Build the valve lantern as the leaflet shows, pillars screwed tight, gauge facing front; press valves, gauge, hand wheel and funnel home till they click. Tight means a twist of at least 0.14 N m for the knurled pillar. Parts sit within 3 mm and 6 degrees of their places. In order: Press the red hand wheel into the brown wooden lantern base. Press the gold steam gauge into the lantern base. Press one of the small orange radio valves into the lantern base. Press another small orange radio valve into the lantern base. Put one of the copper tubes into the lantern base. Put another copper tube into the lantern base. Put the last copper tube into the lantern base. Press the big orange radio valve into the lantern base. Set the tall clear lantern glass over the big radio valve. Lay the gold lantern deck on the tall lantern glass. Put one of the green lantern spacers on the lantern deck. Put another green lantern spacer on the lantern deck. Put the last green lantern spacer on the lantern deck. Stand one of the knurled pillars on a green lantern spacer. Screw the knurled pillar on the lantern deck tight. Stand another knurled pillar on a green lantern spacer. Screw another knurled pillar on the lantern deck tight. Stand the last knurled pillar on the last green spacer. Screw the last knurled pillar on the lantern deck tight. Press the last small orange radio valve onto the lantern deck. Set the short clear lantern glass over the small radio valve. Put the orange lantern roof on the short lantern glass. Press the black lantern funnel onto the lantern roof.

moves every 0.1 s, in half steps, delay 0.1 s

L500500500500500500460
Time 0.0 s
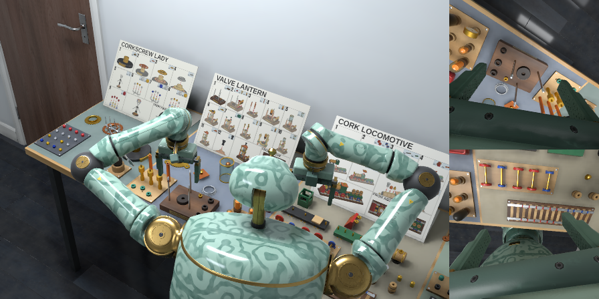C537 R565762540500600500597500475110e630721512 L466773572500600499403500525110e404739542

L512506507500504500460
R500498497 L532518518500512500460
L554530532500520500476
L572542544500526500500
R500500500 L584550552501530498500
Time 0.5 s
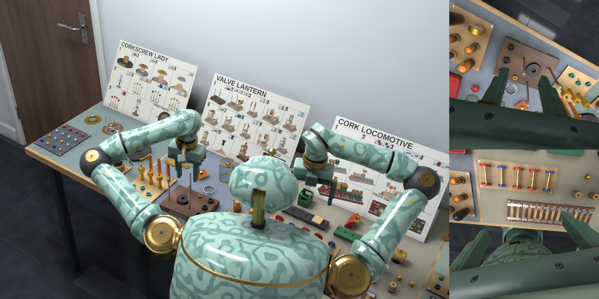C537 R565762540500600500597500475110e630721512 L477779579499600499408500538046e412739552

L589554555503532500500
L591554557503534500500
L592556558501534498500
L593556556501534498500
L592556555503534497500
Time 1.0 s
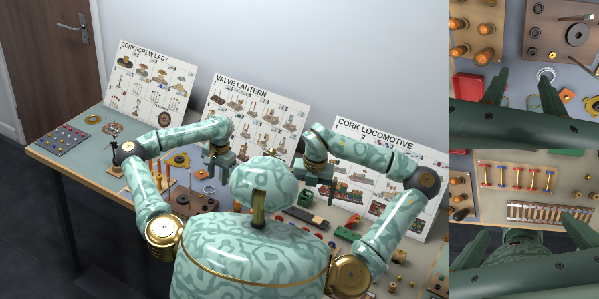C537 R565762540500600500597500475110e630721512 L503794595499600499424500566046e436748569

L586558553503532497500
L579562549503528500500
L557564534503520500500
L528562516504510498500
L506542505
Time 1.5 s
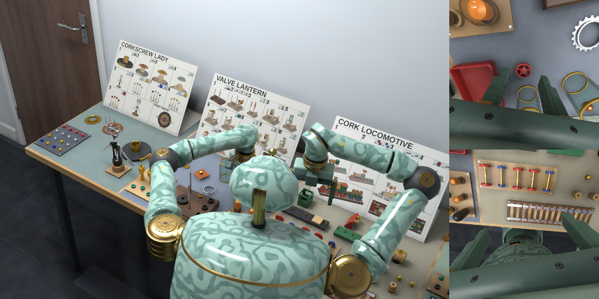C537 R565762540500600500597500475110e630721512 L520811605499600499440500580046e455760574

L500516500
L500502500
L500500500500500500500
hold
hold
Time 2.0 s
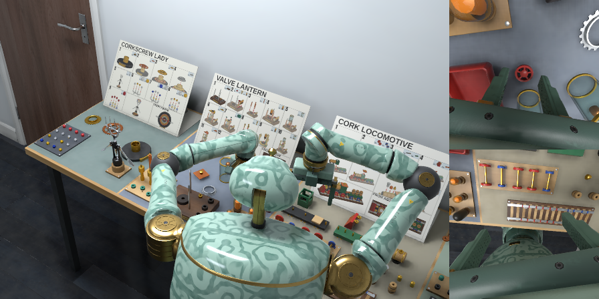C537 R565762540500600500597500475110e630721512 L520814606500600500441500580046e455762574

L500512500
L502534501
L502536501
L500516500
hold
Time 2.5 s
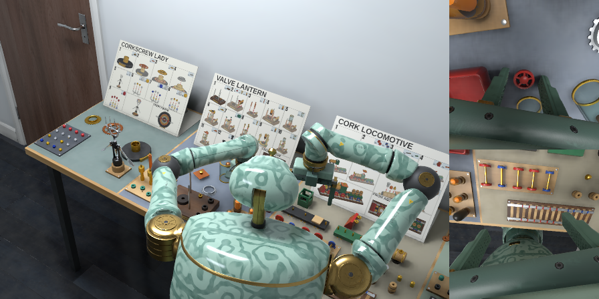C537 R565762540500600500597500475110e630721512 L521820606500600500441500581046e456766574

hold
hold
hold
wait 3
L500498500500500500460
L500498500500500500460
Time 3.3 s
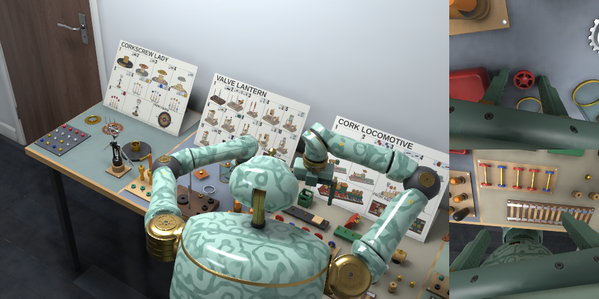C537 R565762540500600500597500475110e630721512 L521819606500600500441500580029e456765574

L500498500500500500471
hold
L500492497
L500466497
L498436499
L497408497500504500500
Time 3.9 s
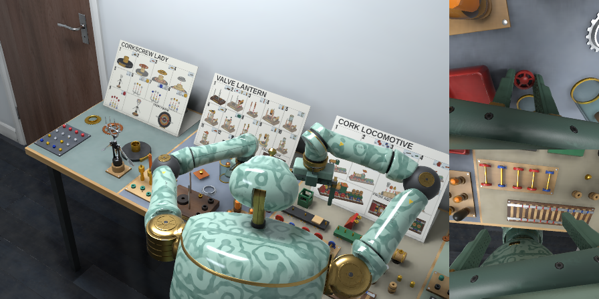C537 R565762540500600500597500475110e630721512 L521814606500600500441500580028e455761574

L485390496498512499500
L453396487498536499500
L421412479500560500500e430470484
L398430473499578502500e417488478
L386444468497588503500
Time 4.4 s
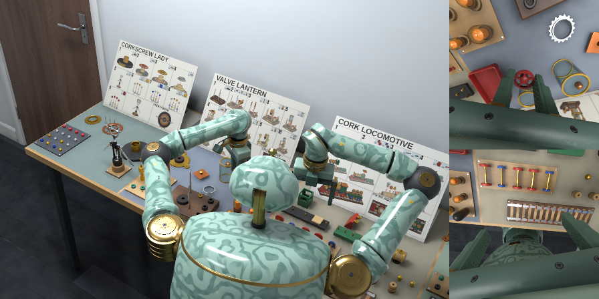C537 R565762540500600500597500475110e630721512 L508788603501600501471499596028e441750571

L382448467500590503500
L392464471500584503500e415480456
L428516480497556503500e436504465
L465566489499528502500e464540484
L487590497
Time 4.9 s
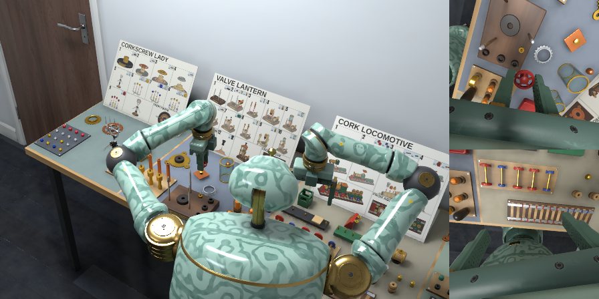C537 R564762540500600500597500475110e630721512 L483784596500600500537500593028e422753562

L496586499
L500576497500500500500
L500562497
L500534497
L498508499
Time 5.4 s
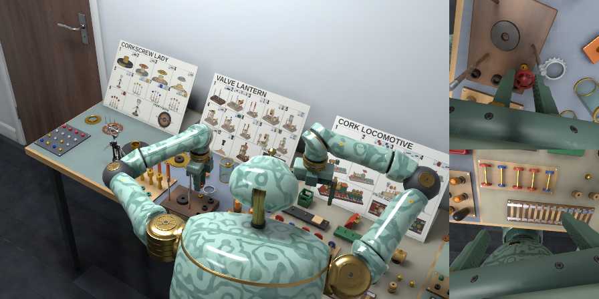C537 R565762540500600500597500475110e630721512 L482805596500600500540500592028e420764561

hold
hold
L503508500
L506518499
L504518498
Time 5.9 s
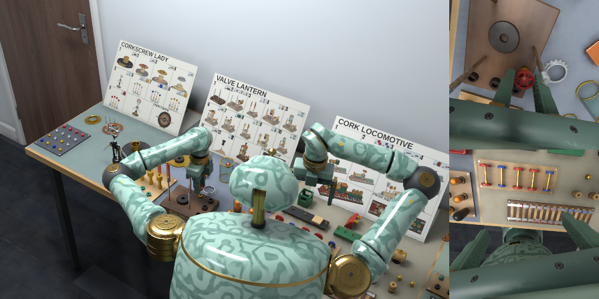C537 R565762540500600500597500475110e630721512 L482807596500600500540500592028e420765561

L501516498
L498514499
L498514499
L498516499
L500516500
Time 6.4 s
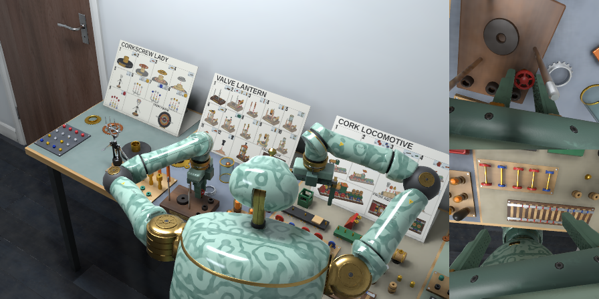C537 R565762540500600500597500475110e630721512 L483811596501600500540500592028e420767561

R500500500 L498516499
L498516499
L498514499499500502500
hold
hold
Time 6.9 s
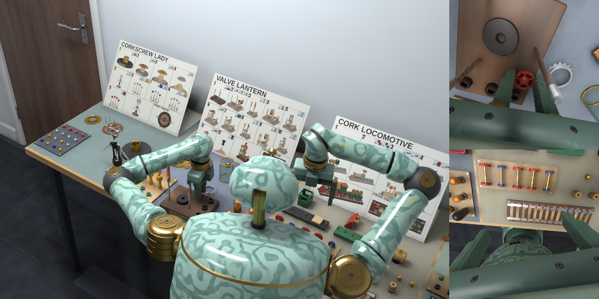C537 R565762540500600500597500475110e630721512 L483811596500600501540499592028e420767561

L498506499
L500500500
L500496500
L500494500
hold
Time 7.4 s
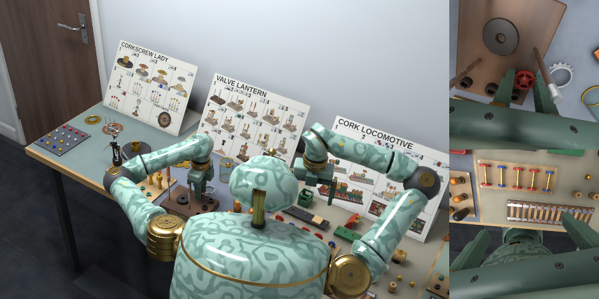C537 R565762540500600500597500475110e630721512 L483811596500600500540500592028e420767561

hold
L498494499500500500512
hold
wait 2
L501486498
L501462498
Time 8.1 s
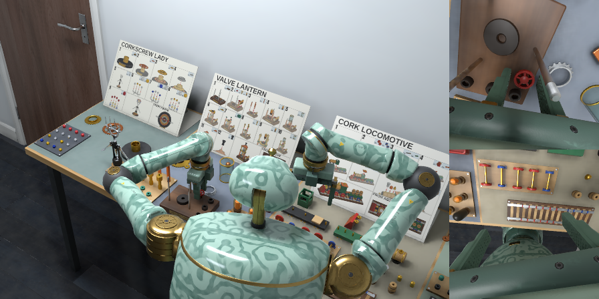C537 R565762540500600500597500475110e630721512 L483810596500600500540500592040e420766561

L504432495
L506408489500502500500
L517414470500506500500
L531444440498508499500
L543480416498510499500
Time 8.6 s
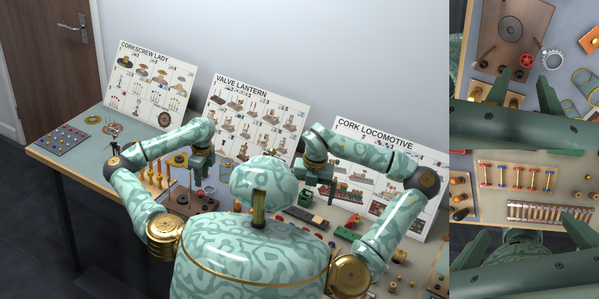C537 R565762540500600500597500475110e630721512 L485791591500600501542499591040e421754562

L551512404500514500500
L554530400499514502500
L553534401497514500500e532514521
L543538416498512499500
L528544440498508499500
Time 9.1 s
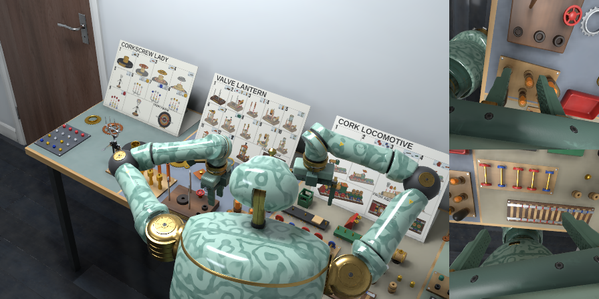C537 R565762540500600500597500475110e630721512 L498796565499600501553500585040e428755566

L517536467
L507516485
hold
hold
hold
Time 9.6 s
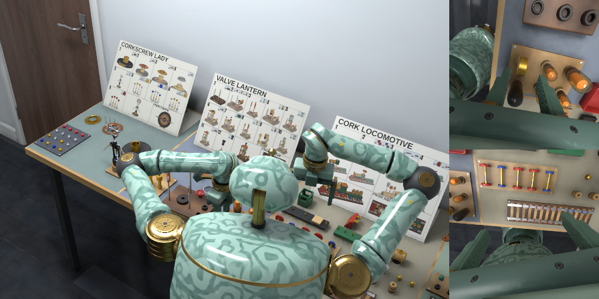C537 R565762540500600500597500475110e630721512 L501802559500600500555500584040e430757567

L500500500500500500494
hold
hold
hold
L497508497
L494524495
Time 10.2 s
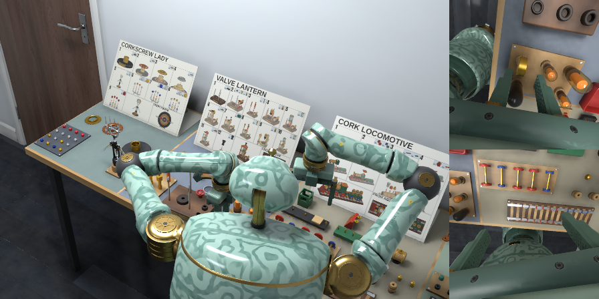C537 R565762540500600500597500475110e630721512 L501802559500600500555500584034e429758567

L493538496
L494548498
L498538499
L501518498
hold
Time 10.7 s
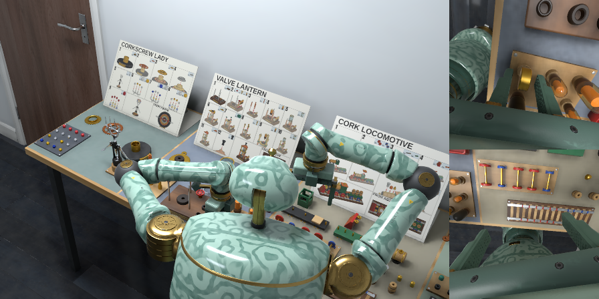C537 R565762540500600500597500475110e630721512 L500812559500600500555500584034e428765566

hold
hold
L498498499500500500466
hold
hold
hold
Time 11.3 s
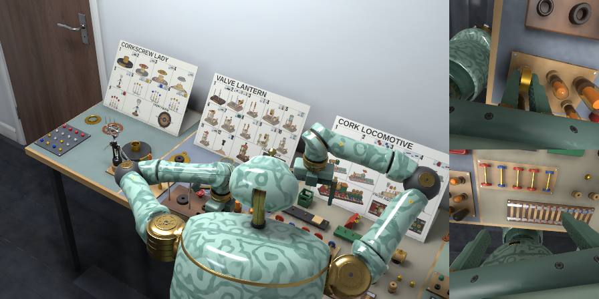C537 R565762540500600500597500475110e630721512 L500812559500600500555500584013e428765566

L501486498
L500462500
L488442508
L465432523500498500500
L443444541500494500500
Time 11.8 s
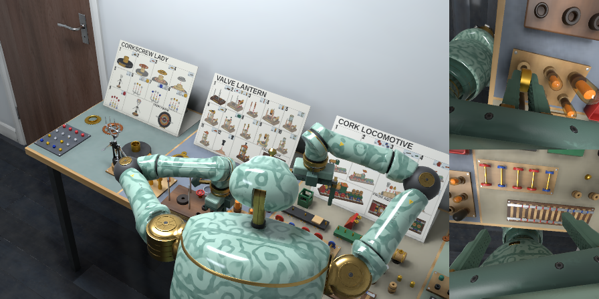C537 R565762540500600500597500475110e630721512 L498803560500600500555500584013e425757564

L424472554499492502500
L427502551499492502500
L449528533502494501500
L473532517
L491518505
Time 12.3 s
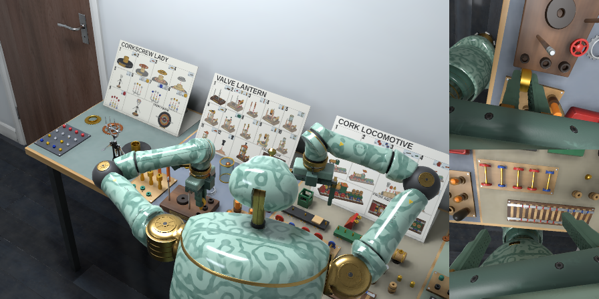C537 R565762540500600500597500475110e630721512 L482801572500600500550500587013e412759555

hold
hold
L498506499
L498512499
L500514497
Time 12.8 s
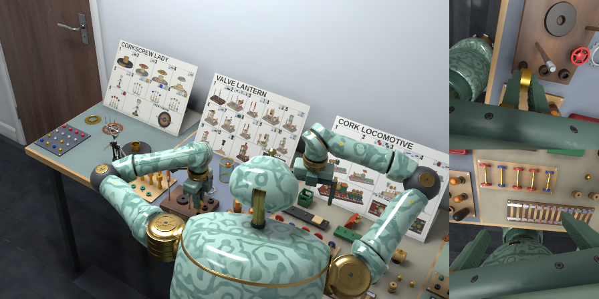C537 R565762540500600500597500475110e630721512 L482804572500600500550500587013e412761555

L500514497
L500514497
L500516497e501518498
L500518500
L500518500
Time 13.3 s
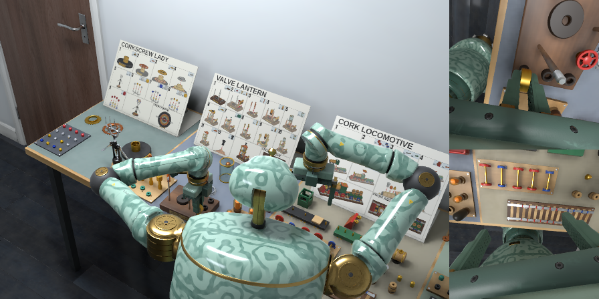C537 R565762540500600500597500475110e630721512 L482807572500600500550500587013e412764555

L500518500
L500518500
hold
hold
L500508500
L500500500
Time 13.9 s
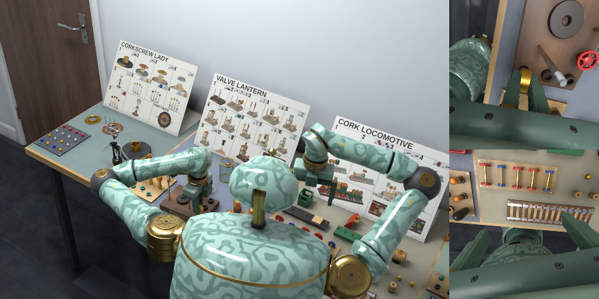C537 R565763540500600500597500475110e630721512 L482808572500600500550500587013e412764555

L500498500
L500496500
hold
hold
R501500498500500500460 L500496500500498500515
R501500498500500500460
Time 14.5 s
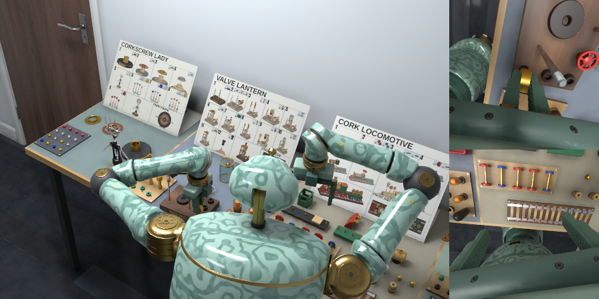C537 R565762540500600500597500475089e630721512 L482808572500600500550500587013e412764555

R500500500500500500460
R498500499500500500466 L501498498
hold
hold
R515504497500506500500 L498484499
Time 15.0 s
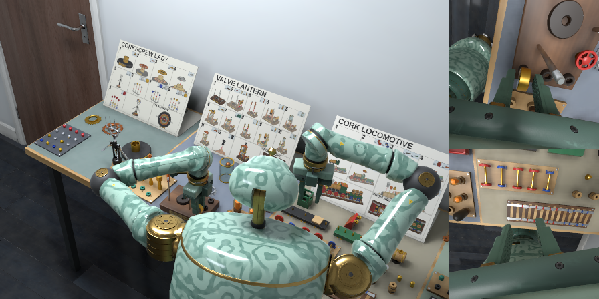C537 R565762540500600500597500475036e630721512 L482807572500600500549500587028e412763555

R542514493500516500500 L498458499
R575524487500526500500 L496428502
R602534483500536500500 L488404505
R615540481500542500500 L466400516
R617542480498544499500 L438410532
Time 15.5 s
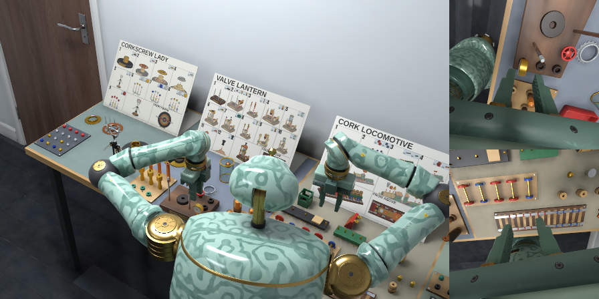C537 R587770537499600500586501449036e646730497 L478787574500600500549499587028e411752553

R606536481500540497500 L415426544e468460460
R585528485500532497500 L401444551499502502500e466462456
R555518491498522499500 L394452553
R524508496e504506485 L393456551e478470461
Re501504498 L391458553e486464467
